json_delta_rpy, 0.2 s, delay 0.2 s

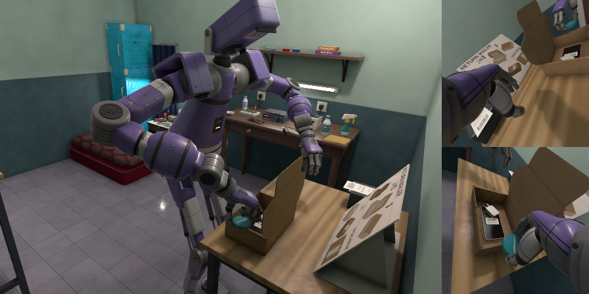R 369 -254 904, 0 3 -100, 59 81 3, 50, tips 15 14 124, 24 78 125, 7 78 125, -10 42 56. L 395 178 930, 20 -17 -96, -73 64 -26, 44, tips 15 -17 125, 24 -76 125, 6 -76 125, -10 -40 66. Base. Camera 750 -846 1429, -58 72 -38, 76 64 5

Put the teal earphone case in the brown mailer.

{"right": {"position": {"x": -3.1, "y": 23.0, "z": 1.4}, "rotation": {"roll": -0.4, "pitch": 0.1, "yaw": -1.3}, "grip": 0.37}}
